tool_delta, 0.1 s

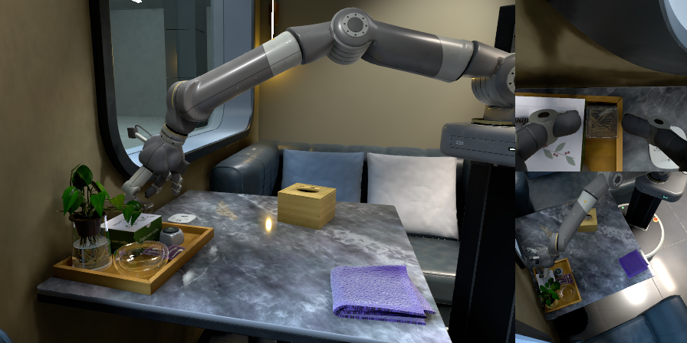R -282 264 870, -49 86 15, 29 0 96, 43, tips 0 -34 158, 30 121 160, 0 32 160, -30 121 161. Camera 354, 0 21 98, 100 -1 0

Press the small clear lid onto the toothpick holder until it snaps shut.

R500500500500500500503t500498500i500503497m500501500r500504496
